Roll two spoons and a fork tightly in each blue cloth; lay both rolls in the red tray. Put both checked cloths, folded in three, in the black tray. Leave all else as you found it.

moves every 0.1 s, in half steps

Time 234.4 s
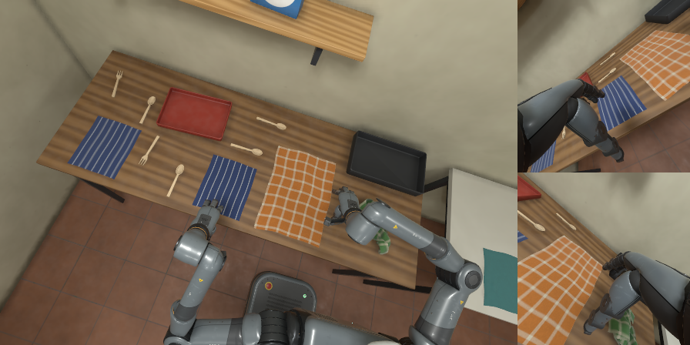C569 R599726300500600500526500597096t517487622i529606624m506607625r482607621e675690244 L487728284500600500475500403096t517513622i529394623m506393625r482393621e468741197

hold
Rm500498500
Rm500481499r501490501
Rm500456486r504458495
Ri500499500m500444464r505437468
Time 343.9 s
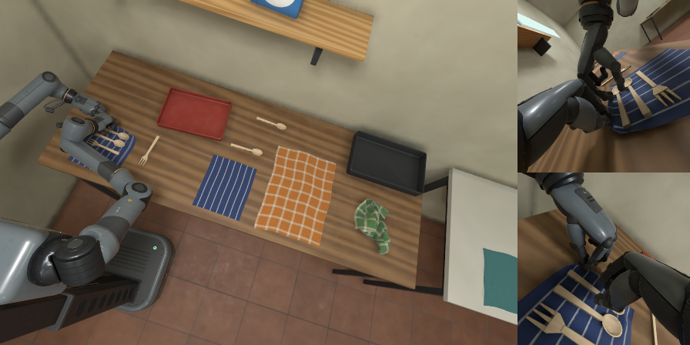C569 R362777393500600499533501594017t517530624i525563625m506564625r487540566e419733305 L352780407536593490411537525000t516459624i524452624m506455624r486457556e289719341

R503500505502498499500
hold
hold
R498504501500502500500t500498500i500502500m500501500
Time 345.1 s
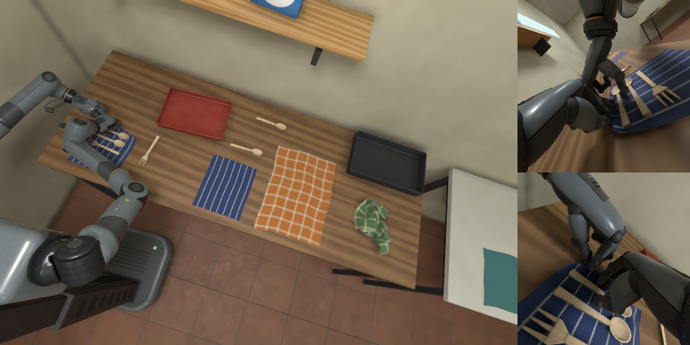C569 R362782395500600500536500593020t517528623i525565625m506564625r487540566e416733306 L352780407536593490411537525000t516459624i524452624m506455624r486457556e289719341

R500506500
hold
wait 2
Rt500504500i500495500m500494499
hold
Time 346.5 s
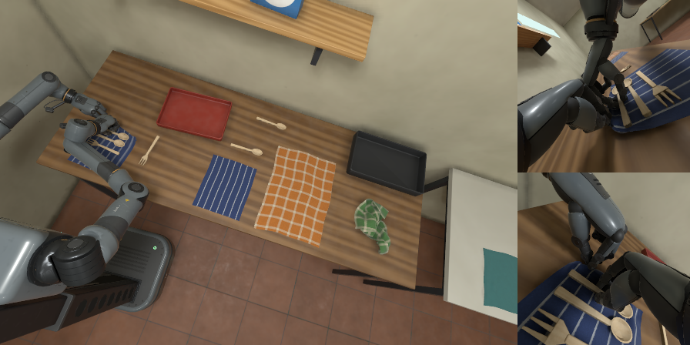C569 R362782395500600500536500593007t517533624i524556625m506556624r487540565e416734305 L352780407536593490411537525000t516459624i524452624m506455624r486457556e289719341

Rt501508498r500500497
Rr500500497
Rr500500497
hold
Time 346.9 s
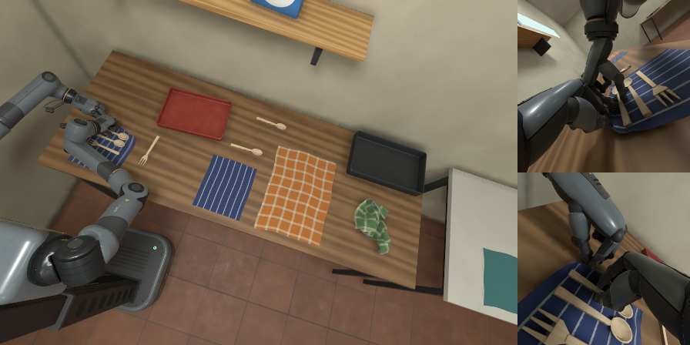C569 R362782395500600500536500593007t517533624i524556625m506556624r487540561e416734305 L352780407536593490411537525000t516459624i524452624m506455624r486457556e289719341

Rr500501498
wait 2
R500496500r500501498
R500490500
R500484500
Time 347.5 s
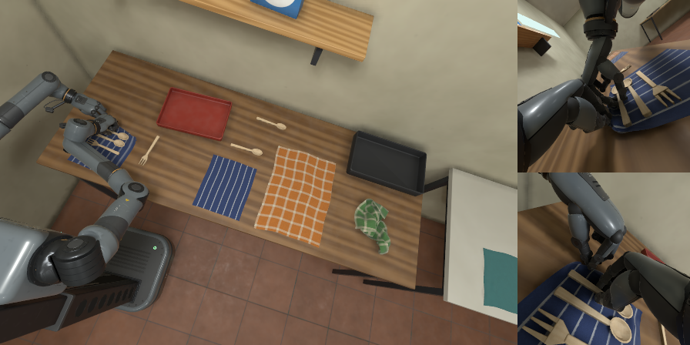C569 R362781395500600500536500593006t517533624i524556625m506556624r487542558e416733306 L352780407536593490411537525000t516459624i524452624m506455624r486457556e289719341

R502480499
R501480497e508492505
R498480497e508494505
R496484490e506498501
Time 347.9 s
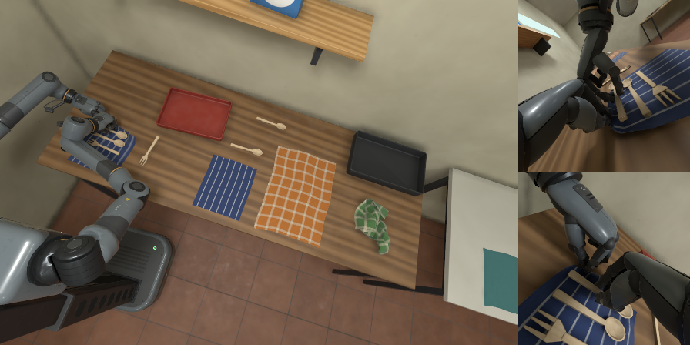C569 R362777394500600500536500593006t517533624i524556625m506556624r487542558e417732306 L352780407536593490411537525000t516459624i524452624m506455624r486457556e289719341

R495488484
R494494483
R495498480
R495500480
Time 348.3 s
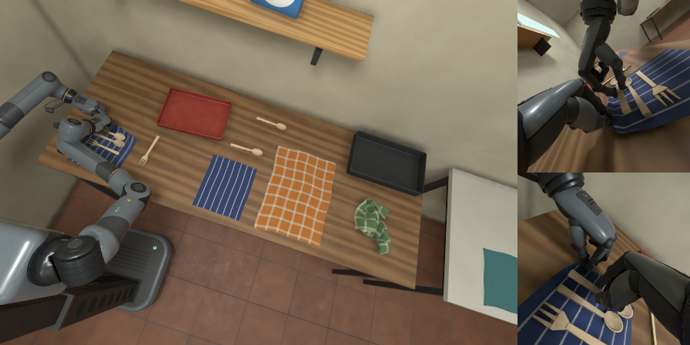C569 R361776391500600500536500593006t517533624i524556625m506556624r487542558e418733305 L352780407536593490411537525000t516459624i524452624m506455624r486457556e289719341

R495502480
R495502480
R493502481
R493504485
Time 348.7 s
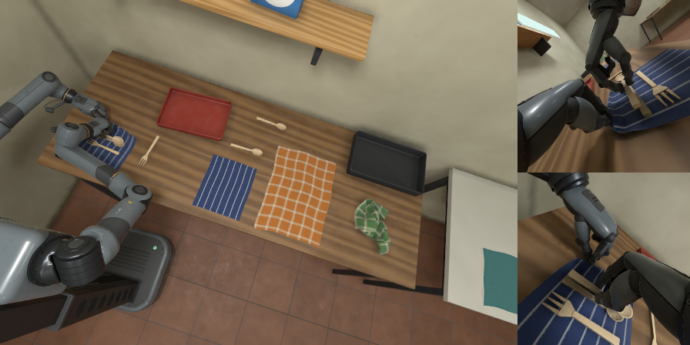C569 R359776386500600500536500593006t517533624i524556625m506556624r487542558e419735303 L352780407536593490411537525000t516459624i524452624m506455624r486457556e289719341

R496508490
R497508495
R499508498
hold
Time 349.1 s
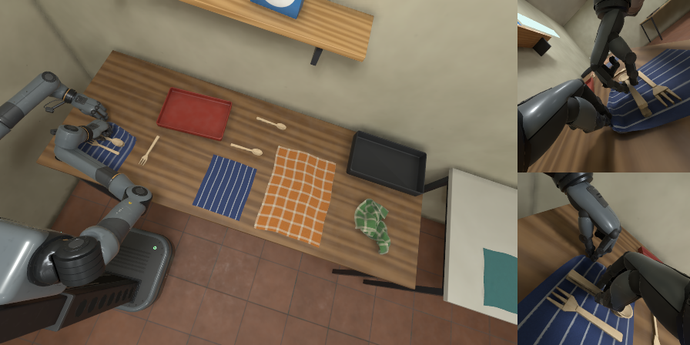C569 R359778385500600500536500593006t517533624i524556625m506556624r487542558e419736303 L352780407536593490411537525000t516459624i524452624m506455624r486457556e289719341

hold
hold
R501500502
R501502502
R502504503
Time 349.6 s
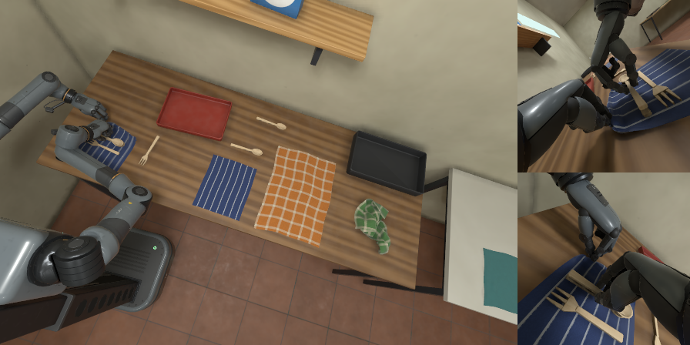C569 R359778385500600500536500593006t517533624i524556625m506556624r487542558e419736303 L352780407536593490411537525000t516459624i524452624m506455624r486457556e289719341

R502506503
R501508502
R500508500
R500506500
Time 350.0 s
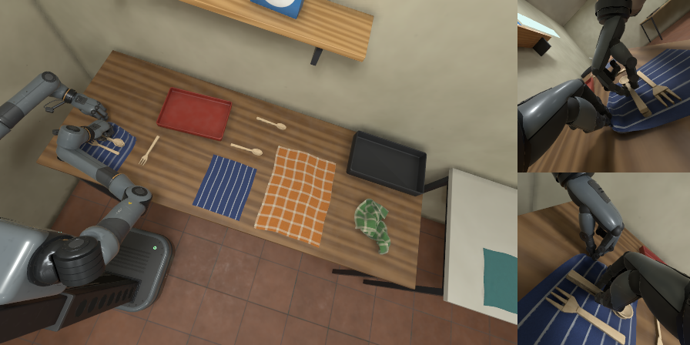C569 R359780386500600500536500593006t517533624i524556625m506556624r487542558e419736303 L352780407536593490411537525000t516459624i524452624m506455624r486457556e289719341

R500504500
hold
hold
Rt501506498i500497499m500498499
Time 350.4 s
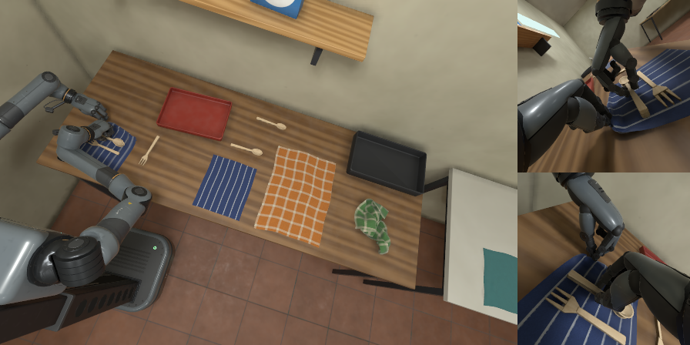C569 R359780386500600500536500593006t517533624i524556625m506555624r487542558e418736303 L352780407536593490411537525000t516459624i524452624m506455624r486457556e289719341

Rt500502500i500499500m500499500
Rt500499500i500501500m500501500
Rt500499500i500502500m500502500
Rt500498500i500502500m500502500
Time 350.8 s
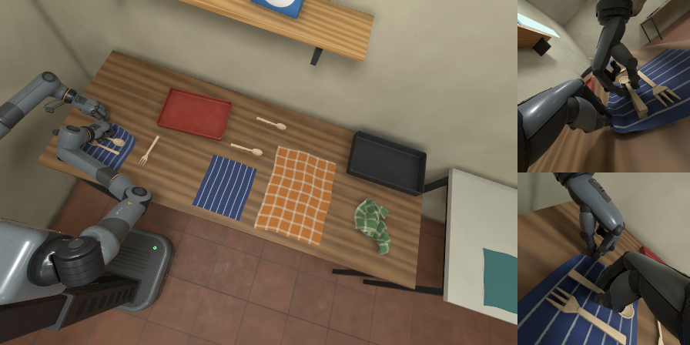C569 R359780386500600500536500593010t516531624i524557625m506557624r487542558e418736303 L352780407536593490411537525000t516459624i524452624m506455624r486457556e289719341

Rt500498500i500503500m500503500
Rt500495500i501508500m500507500r500499502
Rt500497500r500499505
Rt500499500m500505500r500499505
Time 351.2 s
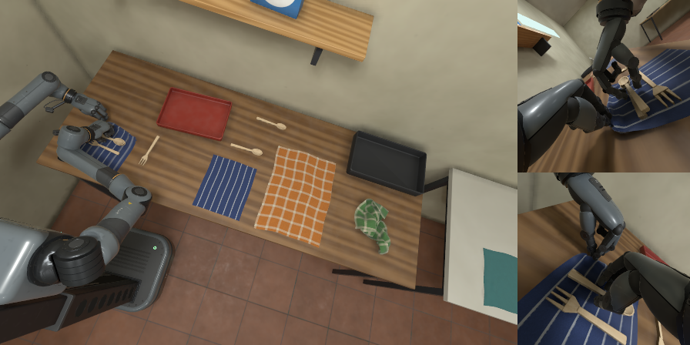C569 R359780386500600500536500593021t516527624i525564625m506564624r487541561e418736302 L352780407536593490411537525000t516459624i524452624m506455624r486457556e289719341

Rr500499506
hold
Rt500501500r500500503
hold
hold
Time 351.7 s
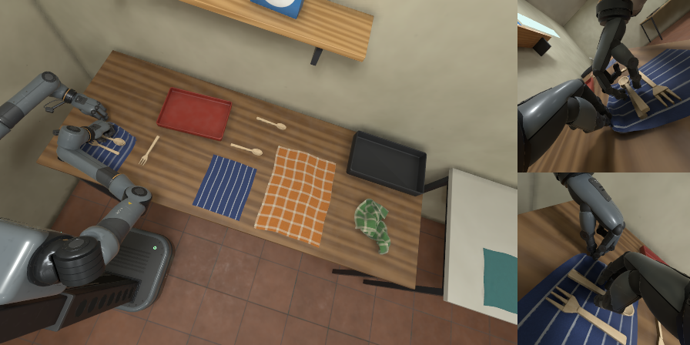C569 R359780386500600500536500593021t516528624i525566625m506565624r487540566e418736302 L352780407536593490411537525000t516459624i524452624m506455624r486457556e289719341

R500494500
R499488498
R499480498
R500476496
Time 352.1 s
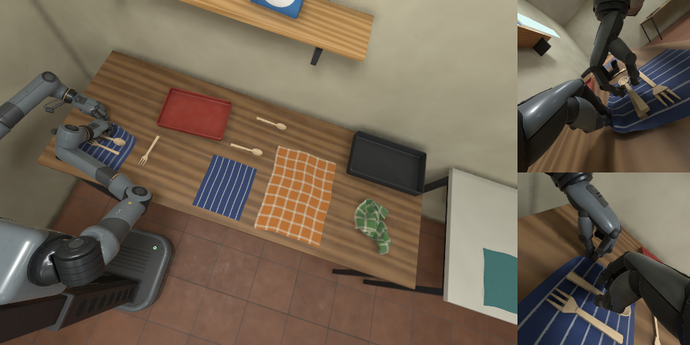C569 R359777386500600500536500593020t516528624i525566625m506565624r487540566e419736303 L352780407536593490411537525000t516459624i524452624m506455624r486457556e289719341

R497480488500502500500
R492488479
R490494476e504504495
R490498473500502500500e506504494
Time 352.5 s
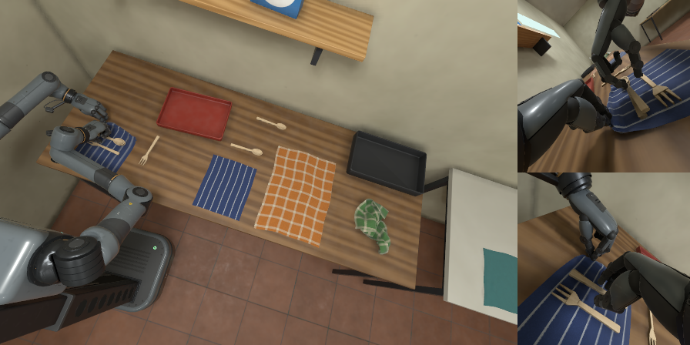C569 R357775382500600500537500593020t516528624i525566625m506565624r487540566e419737302 L352780407536593490411537525000t516459624i524452624m506455624r486457556e289719341

R490502473
R490502473
R491506475
R492512479500502500500
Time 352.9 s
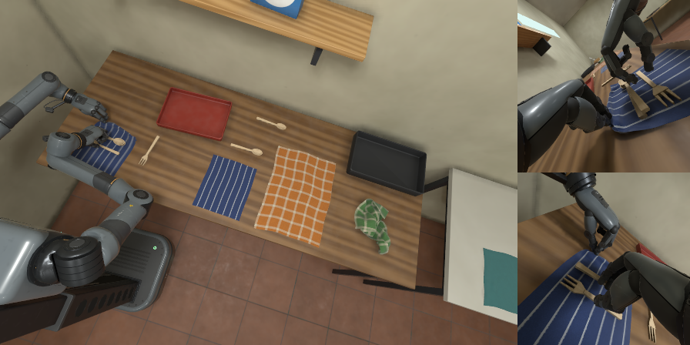C569 R355776376500600500538500593020t516528624i525566625m506565624r487540566e419738300 L352780407536593490411537525000t516459624i524452624m506455624r486457556e289719341

R494520487
R499524494
R501524497
R500522500
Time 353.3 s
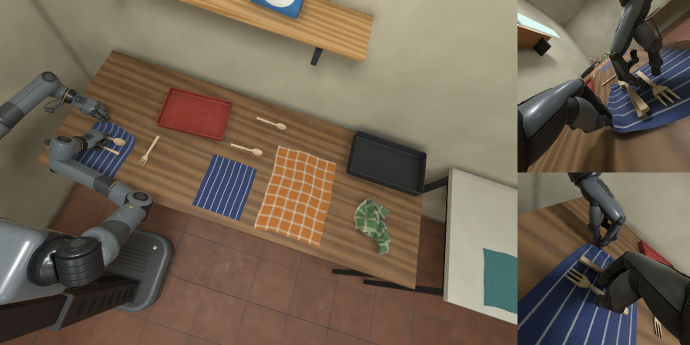C569 R355781375500600500538500592020t516528624i525566625m506565624r487540566e419740298 L352780407536593490411537525000t516459624i524452624m506455624r486457556e289719341

R500516500
R500510500
hold
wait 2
Rt500507500i499494500m500496501
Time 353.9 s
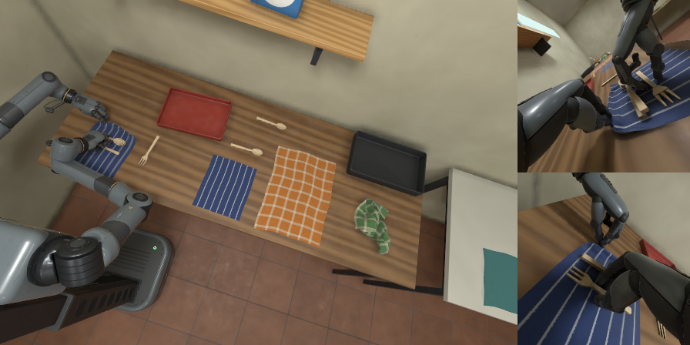C569 R355782375500600500538500592020t516528624i525566625m506565624r487540566e419740298 L352780407536593490411537525000t516459624i524452624m506455624r486457556e289719341

hold
Ri499494500m500495500
Rt501507499i499493499m500494499
Rt501506499i499494499m500494499
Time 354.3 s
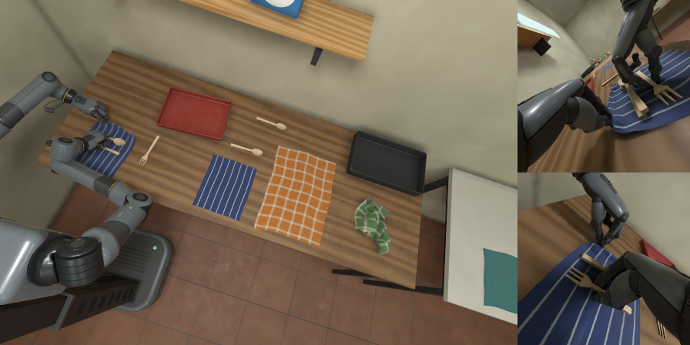C569 R355782375500600500538500592009t516534624i525560625m506560625r487540566e419740298 L352780407536593490411537525000t516459624i524452624m506455624r486457556e289719341

Rt501502499i500498499m500499499
Rt501507498i500497499m500498499
Rt501510497i500495498m500496498r500500497
hold
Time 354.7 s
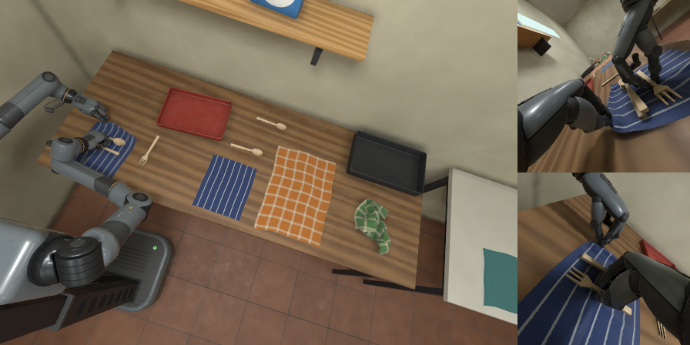C569 R355782375500600500538500592007t516535624i524558625m506559625r487540566e419740298 L352780407536593490411537525000t516459624i524452624m506455624r486457556e289719341

Rr500500497
Rr500500497
hold
hold
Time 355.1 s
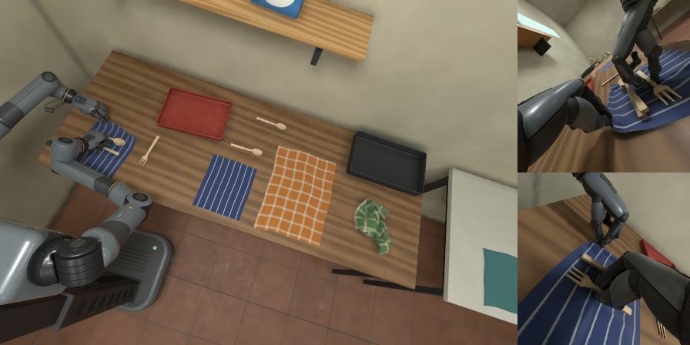C569 R355782375500600500538500592006t516535624i524557625m506558624r487540561e419740298 L352780407536593490411537525000t516459624i524452624m506455624r486457556e289719341

Rr500500497
hold
hold
R500496500r500501499
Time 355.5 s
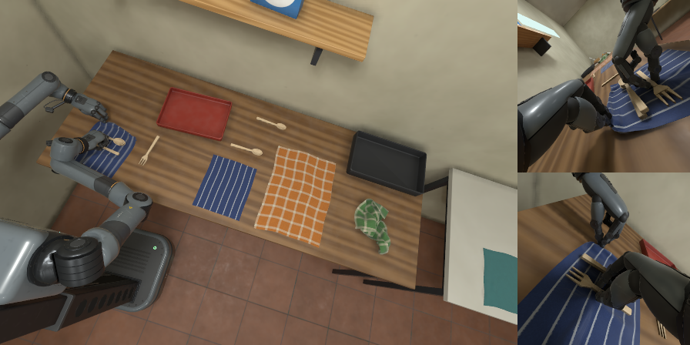C569 R355782375500600500538500592006t516535624i524557625m506558624r487540559e419740298 L352780407536593490411537525000t516459624i524452624m506455624r486457556e289719341

R500488500
R500480500
R500476500
R500474500
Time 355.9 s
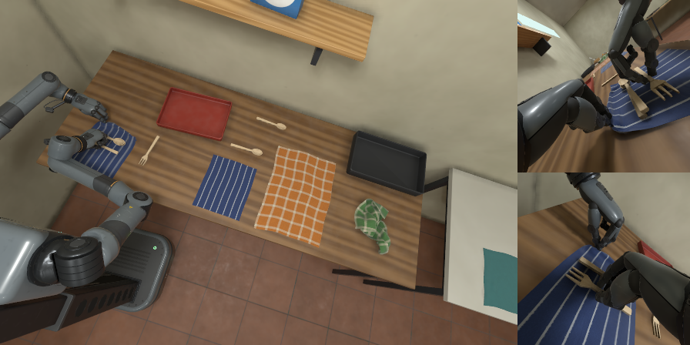C569 R355779375500600500538500592006t516535624i524557625m506558624r487541558e419740298 L352780407536593490411537525000t516459624i524452624m506455624r486457556e289719341

R500474500
R502476503
R504478510e503488512
R506486517500498500500
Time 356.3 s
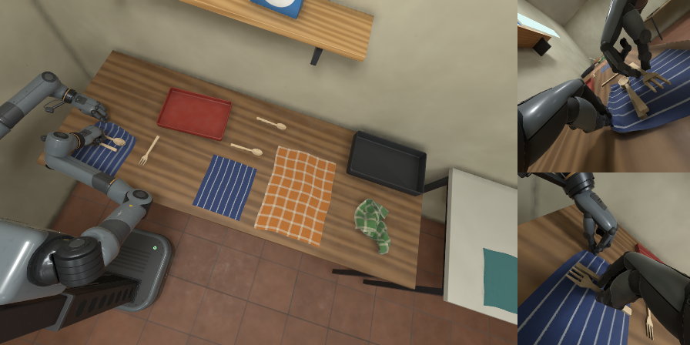C569 R355773376500600500538500592006t516535624i524557625m506558624r487541558e419738300 L352780407536593490411537525000t516459624i524452624m506455624r486457556e289719341

R508494524
R508498524
R508498524500498500500
R509500523
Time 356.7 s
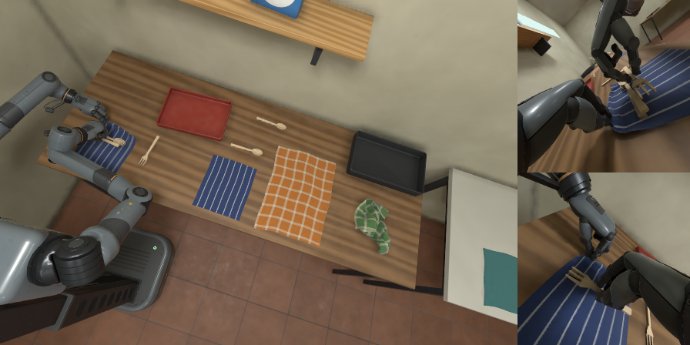C569 R357773381500600500537500593006t516535624i524557625m506558624r487541558e419736302 L352780407536593490411537525000t516459624i524452624m506455624r486457556e289719341

R509500523
R507502519
R505504516501498502500
R503508508
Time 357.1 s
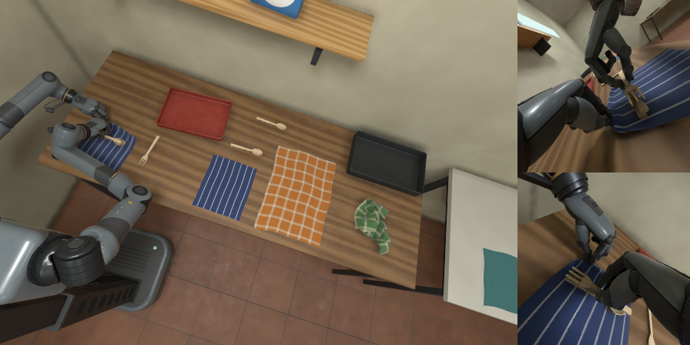C569 R359774385500600500536500593006t516535624i524557625m506558624r487541558e419735303 L352780407536593490411537525000t516459624i524452624m506455624r486457556e289719341

R501508502500500500500
hold
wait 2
R501500502
R501502502
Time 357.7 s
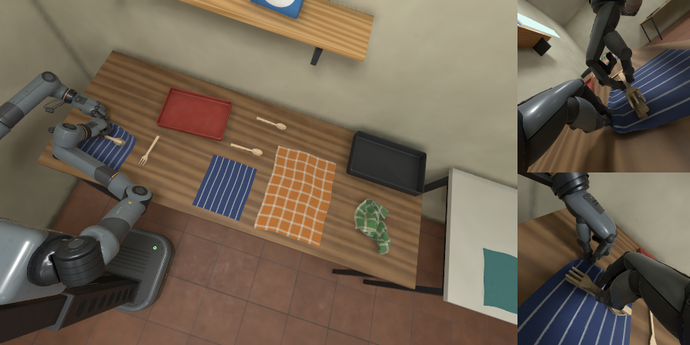C569 R359775385500600500536500593006t516535624i524557625m506558624r487541558e419735303 L352780407536593490411537525000t516459624i524452624m506455624r486457556e289719341

R499504503
R499504503
R499504503500498500500
R501506502
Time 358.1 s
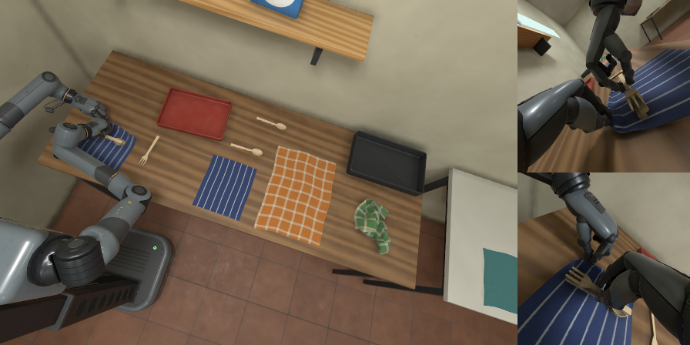C569 R358776386500600500536500593006t516535624i524557625m506558624r487541558e418735303 L352780407536593490411537525000t516459624i524452624m506455624r486457556e289719341

hold
R500504500
hold
R499502498
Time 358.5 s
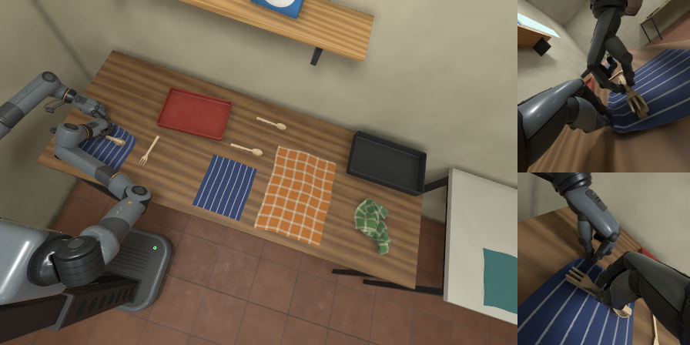C569 R358777386500600500535500594006t516535624i524557625m506558624r487541558e418736303 L352780407536593490411537525000t516459624i524452624m506455624r486457556e289719341

hold
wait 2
Rt501504499i500498499m500498499
R500500500t501500500i500499500m500499500
Rt500499500i500501500m500501500
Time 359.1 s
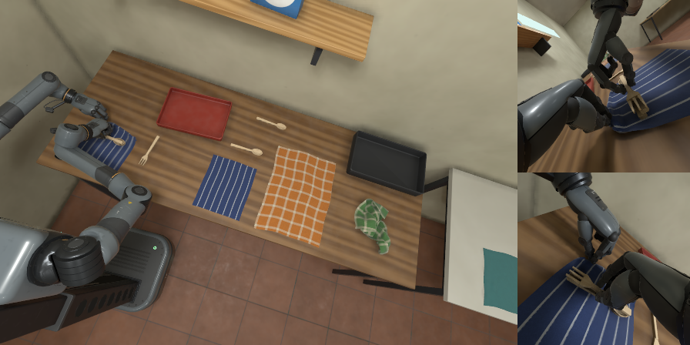C569 R358777386500600500535500594007t517535624i524558625m506558625r487541558e418736303 L352780407536593490411537525000t516459624i524452624m506455624r486457556e289719341

Rt500498500i500502500m500502500
Rt500498500i500503500m500503500
Rt500497500i500503500m500503500
Rt500495500i501505500m500505500r500499503
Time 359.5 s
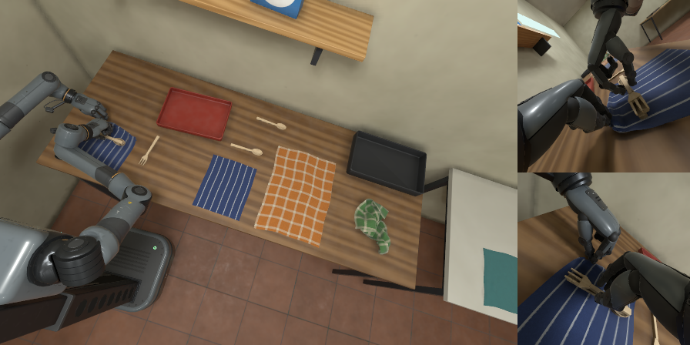C569 R358777386500600500535500594013t517532624i525561625m506561625r487541558e418736303 L352780407536593490411537525000t516459624i524452624m506455624r486457556e289719341

Rr500499505
Rr500499506
Rr500500505
hold
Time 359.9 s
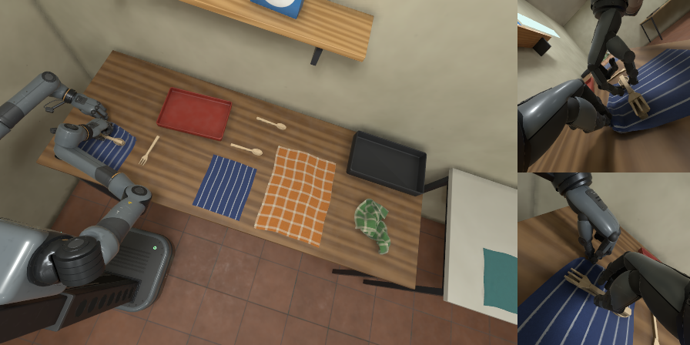C569 R358777386500600500535500594020t517528624i525565625m506565625r487540564e418736303 L352780407536593490411537525000t516459624i524452624m506455624r486457556e289719341

Rr500500502
hold
hold
R500490500
R502478499
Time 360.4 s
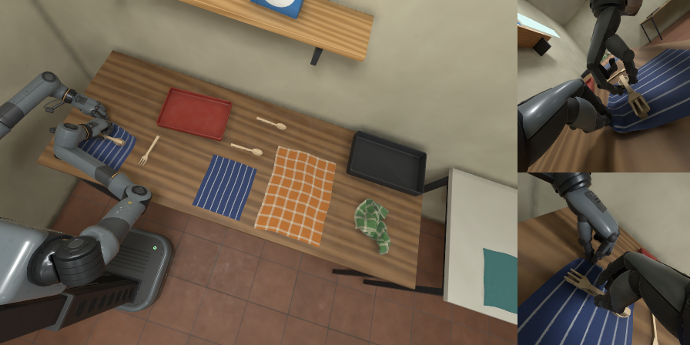C569 R358775386500600500535500594020t517528624i525565625m506565625r487540566e418736303 L352780407536593490411537525000t516459624i524452624m506455624r486457556e289719341

R507468500500496500500t500501500
R514468500500492500500
R510480501
R504494500500498500500
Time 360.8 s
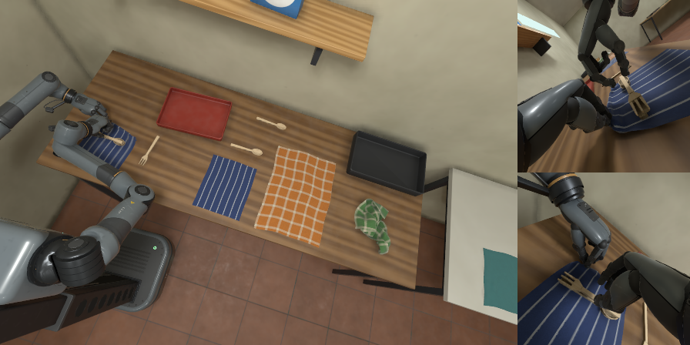C569 R360770386500600500532500595020t517529624i525565625m506565625r487540566e421735304 L352780407536593490411537525000t516459624i524452624m506455624r486457556e289719341

hold
hold
R507496500500486500500t500498500i500502500m500502500e523494502
R519494500500474500500t500492500i501508500m500507500
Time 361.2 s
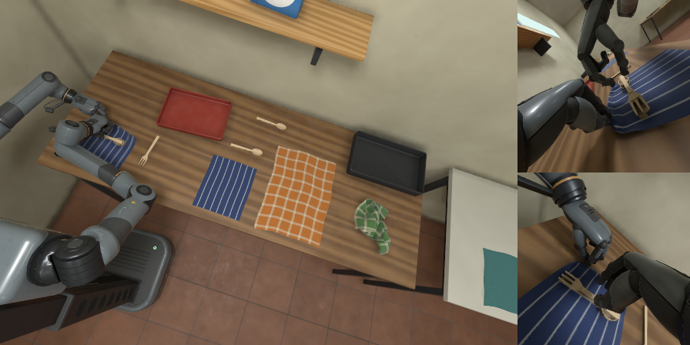C569 R361770386500600500528500596020t517529624i525565625m506565625r487540566e423734304 L352780407536593490411537525000t516459624i524452624m506455624r486457556e289719341

R527496502500468500500t500489500i501511500m500511500
R529498501500468500500
R529498501500468500500
R527498502500468500500
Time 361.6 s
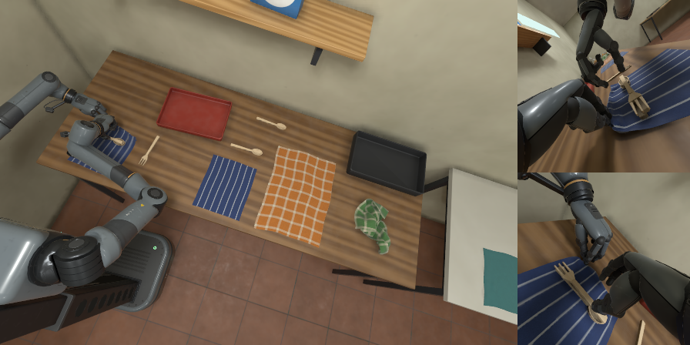C569 R367769387500600500504500600041t517518624i526576625m506576625r487540566e433733301 L352780407536593490411537525000t516459624i524452624m506455624r486457556e288719341

R527498502500468500500
R530498503500468500500
R530498503500468500500
R527498502500468500500
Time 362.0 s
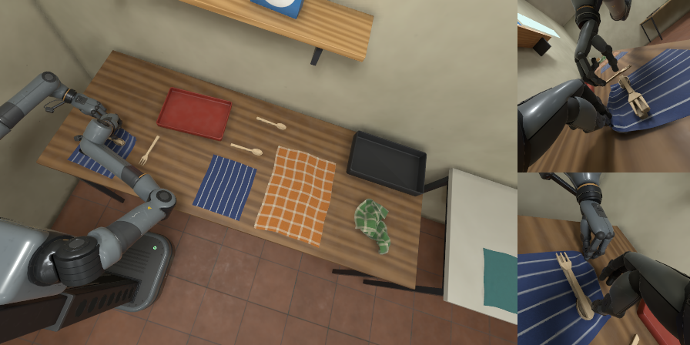C569 R373769387500600500477500597042t517518624i526576625m506576625r487540566e441730299 L352780407536593490411537525000t516459624i524452624m506455624r486457556e288719341

R525500503500468500500e536476494
R526500505500468500500
R522502505500468500500
R519504505500470500500
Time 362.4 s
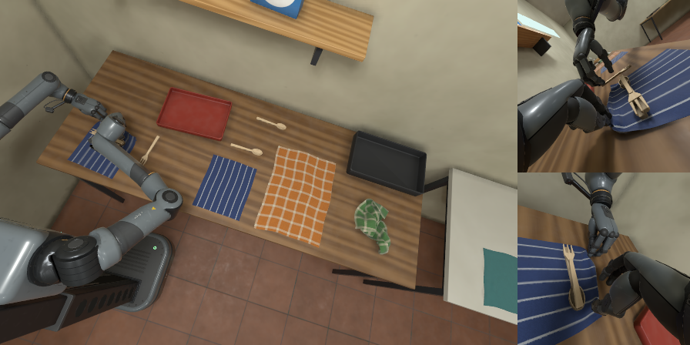C569 R378770388500600500457500590042t517518624i526576625m506576625r487540566e448725298 L352780407536593490411537525000t516459624i524452624m506455624r486457556e289719341

R515502505500470500500
R513502506500468500500
R513504506500468500500
R513506506500468500500
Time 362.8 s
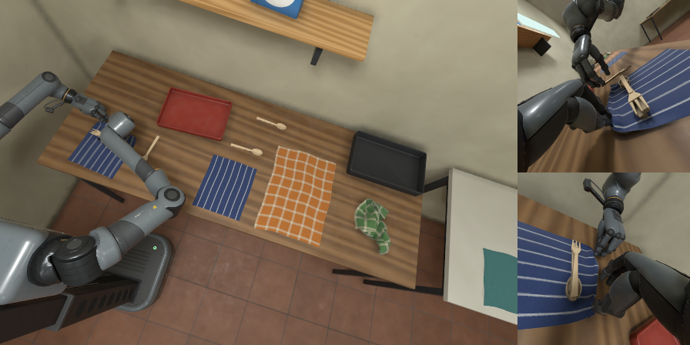C569 R381770389500600500435500576042t517518624i526576625m506576625r487540566e451721299 L352780407536593490411537525000t516459624i524452624m506455624r486457556e289719341

R513506506498468501500
R513506506498468501500
R511504507500468500500
R511504507500468500500
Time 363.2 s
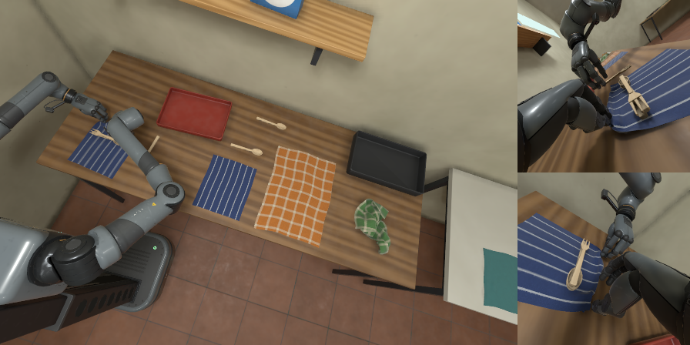C569 R384772390500600500420500561042t517518624i526576625m506576625r487540566e451717302 L352780407536593490411537525000t516459624i524452624m506455624r486457556e289719341

R510504505500472500500
R508504505500476500500
R505502504500482500500
R504502502500488500500
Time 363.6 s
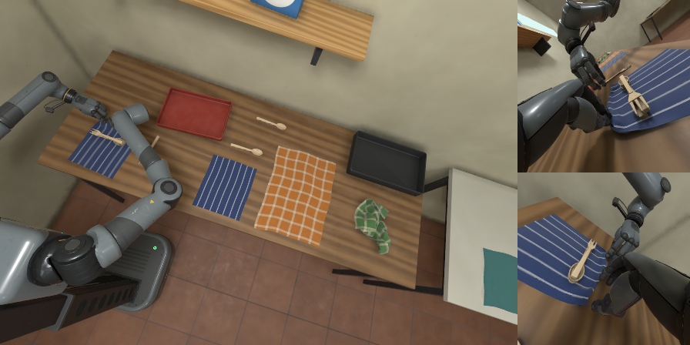C569 R386772392500600500411500545042t517518624i526576625m506576625r487540566e449716304 L352780407536593490411537525000t516459624i524452624m506455624r486457556e289719341

hold
hold
hold
R502504496500498500500t500505500i500495500m500495500
R503508493t500507499i500498500m500498500
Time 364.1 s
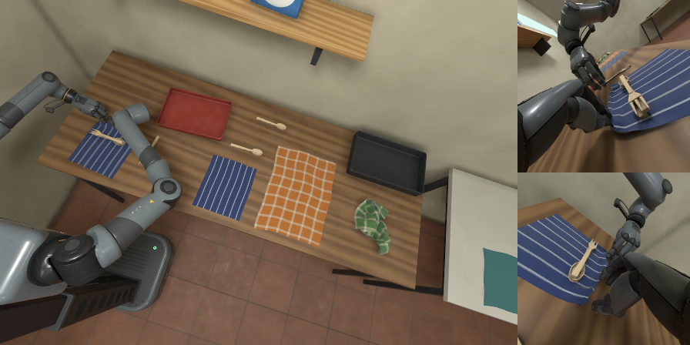C569 R386773391499600500410500543040t517519624i526575625m506575625r487540566e449716305 L352780407536593490411537525000t516459624i524452624m506455624r486457556e289719341

R505514490501496502500t500504500i500498500m500498500
R504518488501492502500t500502500i500499500m500499500
R504520488501492502500t501505499i500497499m500497499r500500499
R503520489501494502500t500501500i500499500m500499500r500500501
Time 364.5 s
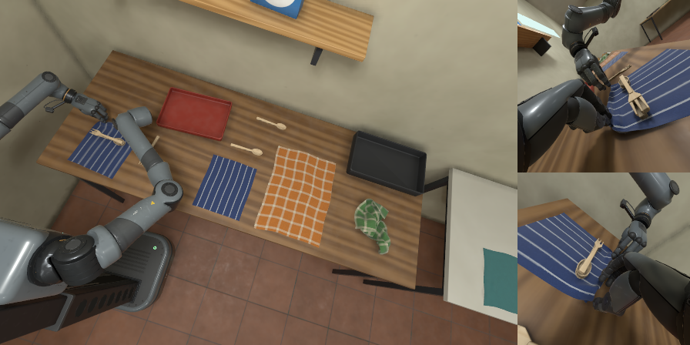C569 R387776389499600500408499539033t517523624i526573625m506573625r487540566e449717303 L352780407536593490411537525000t516459624i524452624m506455624r486457556e289719341

R502522492501496502500t500499500i500499500m500499500
R502522496r500500501
R501520497t500498500
R499518498
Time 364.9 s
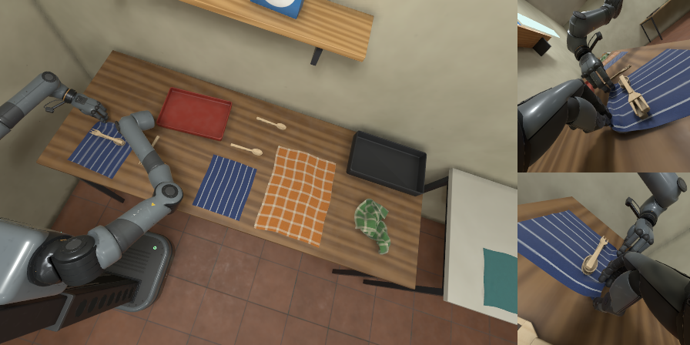C569 R387781388498600501407497537032t517523624i526571624m506571624r487540567e449719302 L352780407536593490411537525000t516459624i524452624m506455624r486457556e289719341

R500512500
R500508500
hold
hold
